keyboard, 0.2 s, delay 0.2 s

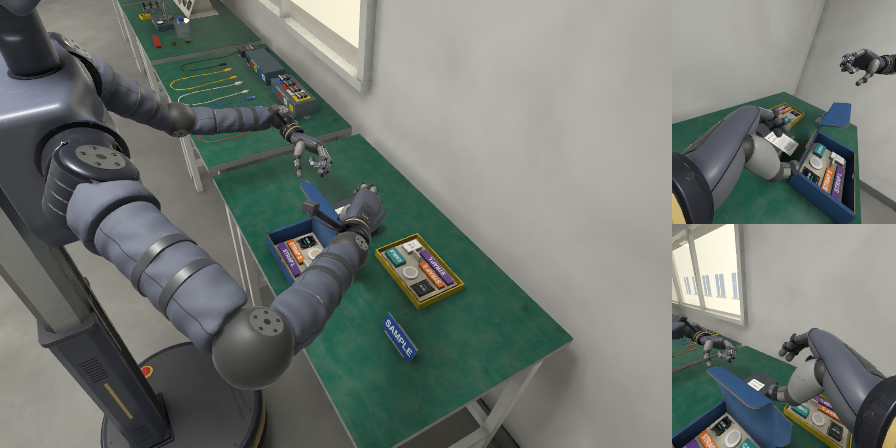R 39 654 742, -21 67 72, 63 -47 62, 48, tips 15 15 125, 23 79 125, 6 78 126, -10 40 66, -21 39 60. L -69 778 1024, 0 54 -84, -97 21 13, 48, tips 15 -15 124, 24 -78 125, 6 -79 125, -10 -40 66, -21 -39 59. Base. Camera 1753, 0 69 72, 100 -1 0

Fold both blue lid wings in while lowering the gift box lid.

R> d18 f19 s9 k1 q8 j7
